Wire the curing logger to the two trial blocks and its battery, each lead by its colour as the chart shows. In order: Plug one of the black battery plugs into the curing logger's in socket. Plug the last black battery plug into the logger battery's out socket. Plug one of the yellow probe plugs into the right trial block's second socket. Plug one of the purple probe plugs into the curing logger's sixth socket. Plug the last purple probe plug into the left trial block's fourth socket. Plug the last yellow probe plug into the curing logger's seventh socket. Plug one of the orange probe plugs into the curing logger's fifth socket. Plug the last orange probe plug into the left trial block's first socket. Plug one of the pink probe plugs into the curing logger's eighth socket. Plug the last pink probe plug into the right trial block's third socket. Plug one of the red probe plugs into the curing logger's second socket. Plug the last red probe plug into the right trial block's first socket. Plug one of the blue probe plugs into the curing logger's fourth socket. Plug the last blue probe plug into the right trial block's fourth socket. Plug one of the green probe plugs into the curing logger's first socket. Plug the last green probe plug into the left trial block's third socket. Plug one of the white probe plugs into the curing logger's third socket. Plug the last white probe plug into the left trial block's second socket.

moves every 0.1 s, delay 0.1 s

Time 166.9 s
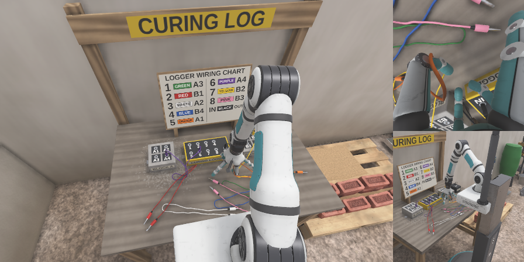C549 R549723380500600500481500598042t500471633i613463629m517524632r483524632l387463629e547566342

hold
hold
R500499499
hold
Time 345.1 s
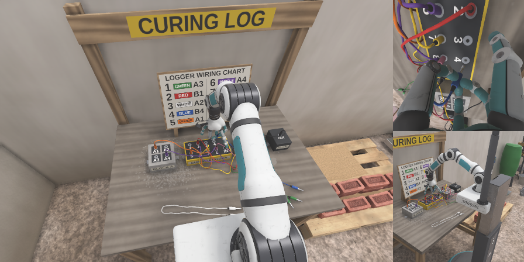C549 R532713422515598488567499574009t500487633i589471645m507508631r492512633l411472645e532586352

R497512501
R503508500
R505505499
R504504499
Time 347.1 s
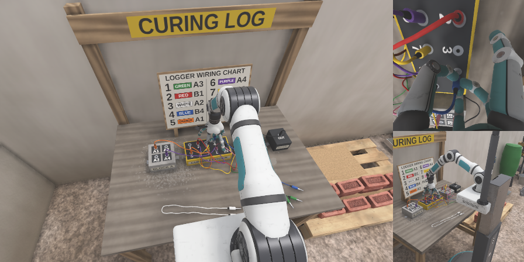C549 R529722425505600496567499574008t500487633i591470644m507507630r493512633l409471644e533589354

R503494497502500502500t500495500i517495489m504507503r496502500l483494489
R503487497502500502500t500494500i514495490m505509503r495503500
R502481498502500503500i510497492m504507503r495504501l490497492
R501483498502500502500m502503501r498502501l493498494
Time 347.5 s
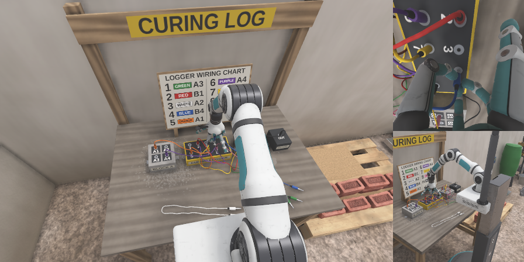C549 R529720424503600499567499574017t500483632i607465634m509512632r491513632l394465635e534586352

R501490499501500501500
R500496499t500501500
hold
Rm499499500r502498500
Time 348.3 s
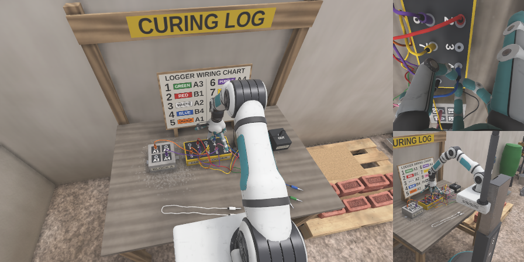C549 R529715424501600500567499574015t500485632i613464629m509513633r491512633l387463629e535582350

Rt500505500m497496500
Rt500505500m497496500r503496500
Rt500501500m497496500r503496500
Rt500499500m496495501r501500500
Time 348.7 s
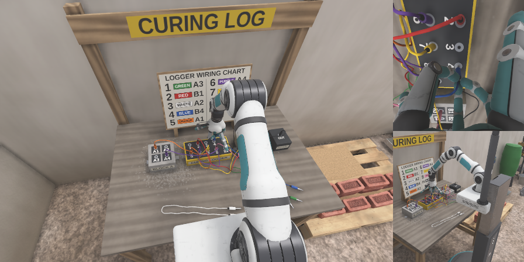C549 R529715424501600500567499574005t500490633i613464629m507509633r494508633l387463629e535582350

Rm495494501
Rt500502499m498499498r502499498
Rt500507495i499500501m496496494r505494495l503501503
Rt500512491i496501504m494493490r508490491l506502505
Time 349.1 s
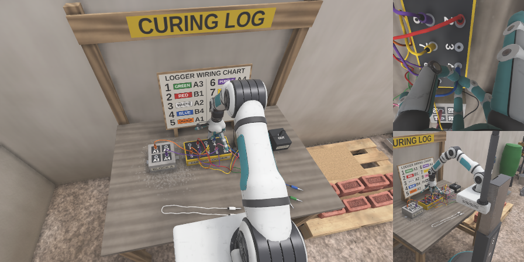C549 R529715424501600500567499574003t500489634i613464629m505505635r493508634l387463629e535582350

Ri493502506l506502505
R501500499t500511491i493502506l506502505
R501503499i494502505m493492491l506502505
R501507499t500512490i494502505m493491490r508490490l506502505
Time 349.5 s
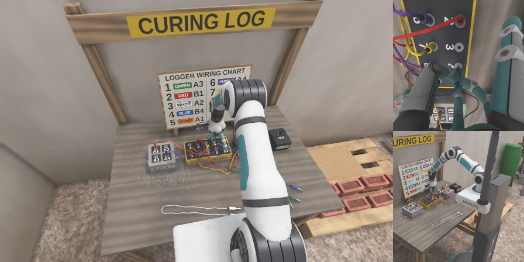C549 R529715424501600500567499574002t500490633i607465635m505506634r494507633l393465634e535582350

R501510499t500513489i494502504m492490489r508489489l506502504
R501511499t500514488i496501503m491489488r509488488l506502504
R501512499t500515488l507502504
R501513499i497501502l507502504
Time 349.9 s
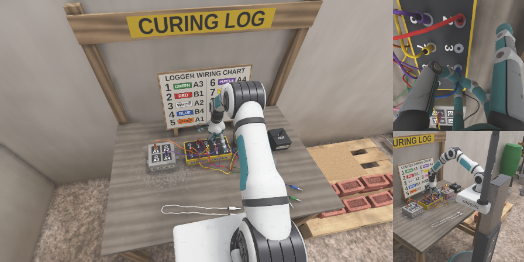C549 R529718425501600500567499574002t500490633i600467640m505506633r494507633l401468640e535584352

R502513498i499500500l506502503
R502513498m491489488l505502503
R502514498i499501501l504501502
Ri496502503
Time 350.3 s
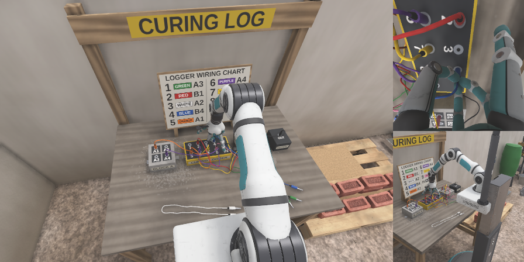C549 R529720426501600501567499574002t500490632i598468641m505506633r494507633l408470644e535586353

hold
Ri500500499
R502513498t500515489i502499498
R502508498t500509492i507498495m494494492r506492492l495498497
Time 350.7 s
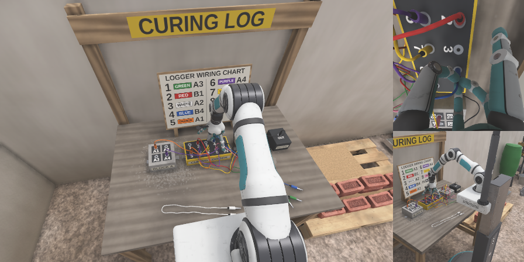C549 R529720426501600501567499574002t500490632i595469643m505506633r494507632l410471645e535586353

R502503498t500499497i512496491m501502497r500501497l487496492
R502500498t500492501i512496491m505509500r495507500l481494488
R502494498t500491502i511496491m506510501r494508501
R501479498t500492503l489497491
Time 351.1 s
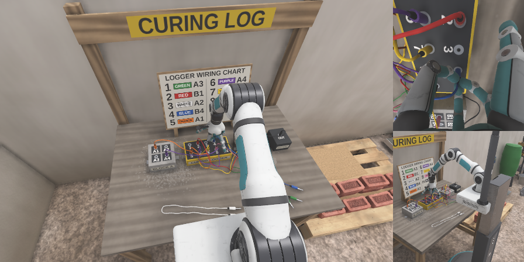C549 R529720424501600500567499574006t500488630i606466635m506508631r494509630l398467638e535585352

R501464498t500498501m502502501r498502501
R502452498500502500500t500497500m502503501r498503501
R508448495500505500500t500495499i501500499m504505500r497505500l496498496
R524461485500513500500t500491500m505507500r495508500
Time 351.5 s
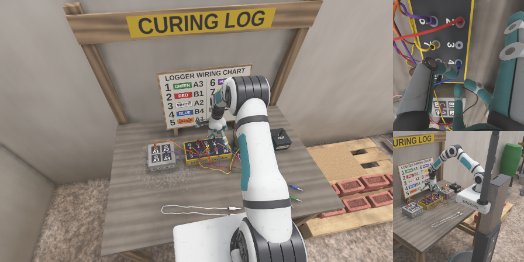C549 R529707424501600500568499574022t500481633i612463630m511515633r489515632l390465632e535576347

R542479474500521500500r496506500l497499497
R552495468500528500500l499500499
R553503467500533500500t500499500
R551506467499535500500
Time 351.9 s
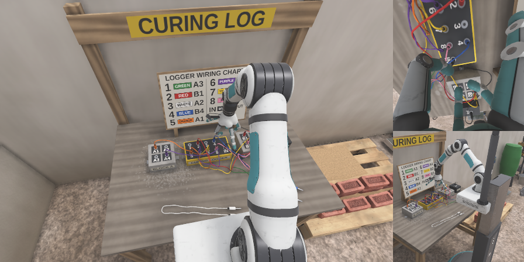C549 R544696415501600501586499551039t500472633i613463629m516522633r484522632l388464630e543563340

R549506468499536500500t500503500m499498500r501499500
R547506470500536500500t500506500m497496500r503496500
R545505471500536500500m497496500
R543504472500536500500t500504500m497496500r503496500
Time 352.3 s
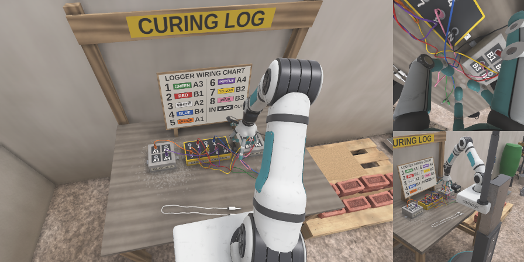C549 R566699401500600500600500499036t500475633i613463629m515521633r485521633l389464631e553559335

R542505473500536499500t500502499i500500501m499498499r501498499
R542505473500536499500t500506496i496501504m496495496r503495496l501500501
R542504473500536500500t500500499i499500500m499499499r500499499l498499498
R542504472500536500500t500503499i498501501m498497499r502497499l500500499
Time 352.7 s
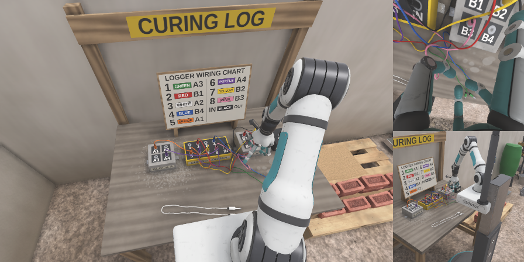C549 R584701389500600500584500446025t500480631i613463629m512517632r488517631l389464631e563557331

R542505472499536499500t500498502i503499497m501502502r499501502l498499498
R543505471499536499500l498499498
R545505471500536500500i504499496
R547505469500535500500t500499501i504499496r500501501
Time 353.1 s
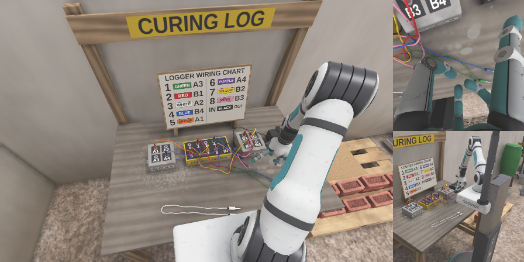C549 R603703377500600499544499410024t500480632i609464632m511516632r488516632l389464631e574557327

R549506468500535499500l499500499
R549513469500533499500i502499498
R544522471500530500500i502499498
R528534481500524499500
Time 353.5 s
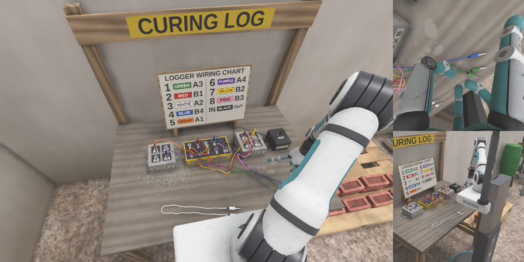C549 R624707364499600500492500400026t500479633i610465632m512517632r488517633l388463630e586560321

R511542491499517499500i504499496
R501531498499509499500
R499512500500503499500
hold
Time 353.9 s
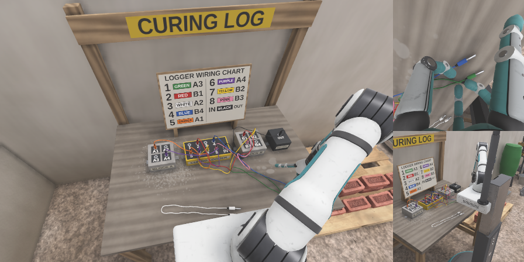C549 R631723359499600499465498406026t500479633i610465632m512517632r488517633l389464631e595572323

hold
hold
hold
hold
hold
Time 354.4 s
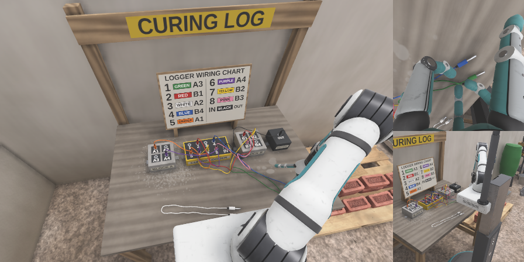C549 R631723359500600499465499406026t500479633i610465632m512517632r488517633l389464631e595572323

R498499499
hold
R498499499
hold
hold
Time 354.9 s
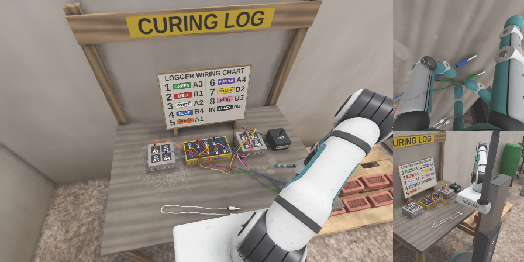C549 R631723359500600499465499406026t500479633i610465632m512517632r488517633l389464631e595572324

R501513495500502500500
R502527492500503500500
R503531492500504500500
R502528494501503500500
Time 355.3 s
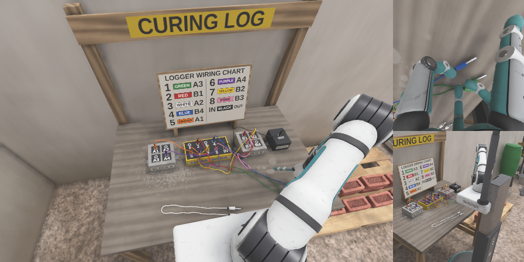C549 R632731357499600499462499407026t500479633i610465632m512517632r488517633l389464631e597576325

R501524495
R500519496
R500513498500501499500
R499508499
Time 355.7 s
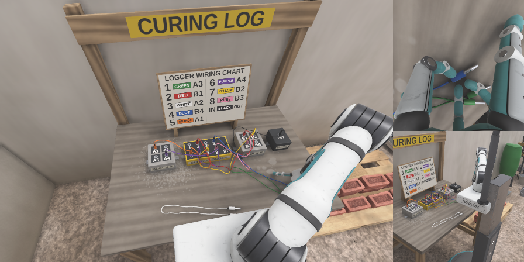C549 R632740356499600499461499408026t500479633i610465632m512517632r488517633l389464631e601585326

R499504499500500500500
R499502499
hold
Rt500501500i503499497m499499500r501498500
Rt500505500m498496500r503496500
